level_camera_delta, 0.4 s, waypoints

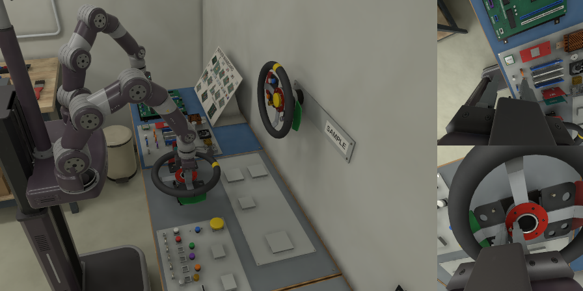R -101 985 1063, 0 100 1, -20 -1 98, 15. L -349 888 1534, 1 100 0, 97 -1 -24, 46. Base. Camera 1951, 1 61 79, 100 -2 0

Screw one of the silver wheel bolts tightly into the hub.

R501500501500575500485 L500500500 B500500500
